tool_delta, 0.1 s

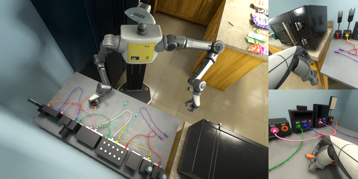R -338 1225 453, 11 86 -49, -98 0 -21, 0, tips 18 40 121, 19 62 122, 7 47 77, -11 44 69. L 512 1067 401, -35 93 -12, -32 0 95, 10, tips 17 -32 123, 18 -70 124, 7 -47 81, -11 -43 71. Base. Camera 1229, 3 88 47, 100 -4 0

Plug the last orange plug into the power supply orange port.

R500500500t506538476i507467473m500500497r500500497 L500500500500500500501t500500500i500500500m500500500r500500500 B500500500
